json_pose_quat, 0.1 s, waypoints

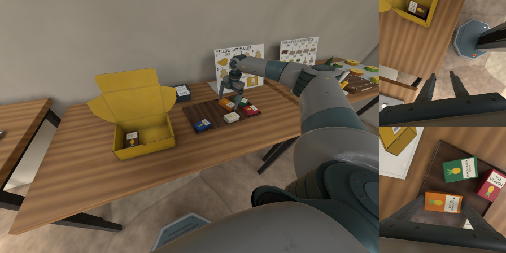R 661 -536 28, 0 0 -100, -97 -24 0, 121. L 368 345 261, 0 0 -100, -91 -41 0, 45. Base. Head -23 47. Camera 127 -32 549, 62 -27 -74, -39 -92 0
{"right": {"position": [0.661, -0.536, 0.028], "rotation": [0.001, -0.788, 0.616, 0.002], "gripper": 0.121}, "left": {"position": [0.368, 0.345, 0.261], "rotation": [0.001, -0.841, 0.541, 0.000], "gripper": 0.045}, "base": [0.000, 0.000, 0.000], "head": [-0.405, 0.828]}

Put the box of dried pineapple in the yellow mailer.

{"right": {"position": [0.662, -0.536, 0.028], "gripper": 0.109}, "left": {"position": [0.368, 0.346, 0.261], "rotation": [-0.002, -0.841, 0.542, -0.003]}, "head": [-0.400, 0.829]}
